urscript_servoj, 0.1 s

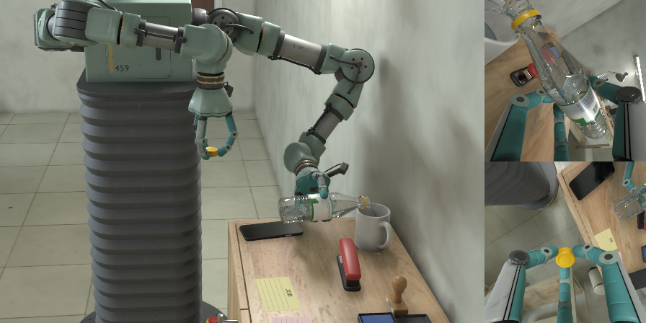R joints 105 -14 -101 78 -101 95 -152, 418 175 261, 0 0 -100, 85 53 0, 26, tips 0 -21 146, 18 11 145, -19 10 145. L joints 23 78 -87 116 -43 -75 -22, 423 432 107, 98 4 -17, 17 5 98, 44, tips 0 47 147, 10 -19 142, -11 -20 142. Torso joints 433. Camera 1843 121 815, -92 8 -38, 8 100 1
servoj([1.8313, -0.2381, -1.7612, 1.3577, -1.7681, 1.6600, -2.6599]) # right
rq_move(208) # right
set_thumb([0.000, -0.021, 0.146]) # right
set_index([0.018, 0.011, 0.145]) # right
set_middle([-0.019, 0.010, 0.145]) # right
servoj([0.4053, 1.3647, -1.5201, 2.0326, -0.7556, -1.3153, -0.3775]) # left
rq_move(175) # left
set_thumb([0.000, 0.047, 0.147]) # left
set_index([0.010, -0.019, 0.142]) # left
set_middle([-0.011, -0.020, 0.142]) # left
set_torso([0.433])

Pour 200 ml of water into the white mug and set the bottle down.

servoj([1.8313, -0.2378, -1.7610, 1.3588, -1.7683, 1.6599, -2.6592]) # right
rq_move(235) # right
set_thumb([0.001, -0.013, 0.142]) # right
set_index([0.008, 0.004, 0.141]) # right
set_middle([-0.011, 0.006, 0.142]) # right
servoj([0.4056, 1.3659, -1.5185, 2.0337, -0.7570, -1.3156, -0.3726]) # left
rq_move(202) # left
set_thumb([0.000, 0.027, 0.144]) # left
set_index([0.014, -0.008, 0.142]) # left
set_middle([-0.016, -0.009, 0.142]) # left
